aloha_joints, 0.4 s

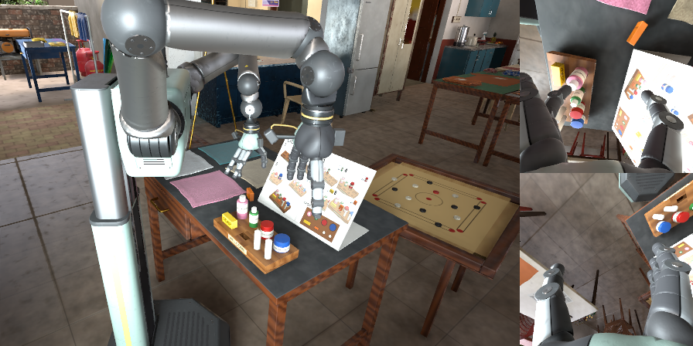R joints -1 138 10 109 -76 47 31, 410 -436 1219, 0 0 -100, 0 100 0, 126, tips 0 -75 145, 23 74 147, 0 74 147, -23 74 147. L joints 118 36 -113 141 -67 7 52, 351 130 992, 3 -5 -100, 79 62 0, 106, tips 0 64 145, 23 -102 130, 0 -60 147, -23 -103 129. Torso joints 751. Base. Camera 230 -1044 1565, 11 89 -45, 99 -11 4
[2.059, 0.623, -1.967, 2.469, -1.162, 0.121, 0.901, 0.84, 0.000, 0.064, 0.145, 0.023, -0.102, 0.130, 0.000, -0.060, 0.147, -0.023, -0.103, 0.129, -0.023, 2.414, 0.174, 1.908, -1.331, 0.826, 0.533, 1.00, 0.000, -0.075, 0.145, 0.023, 0.074, 0.147, 0.000, 0.074, 0.147, -0.023, 0.074, 0.147, 0.751, 0.000, 0.000, 0.000]

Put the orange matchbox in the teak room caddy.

[2.039, 0.804, -2.018, 2.505, -1.144, 0.028, 0.667, 0.64, 0.000, 0.053, 0.145, 0.023, -0.102, 0.130, 0.000, -0.044, 0.147, -0.023, -0.103, 0.129, -0.024, 2.414, 0.174, 1.908, -1.331, 0.826, 0.533, 1.00, 0.000, -0.075, 0.145, 0.023, 0.074, 0.147, 0.000, 0.074, 0.147, -0.023, 0.074, 0.147, 0.751, 0.000, 0.000, 0.000]
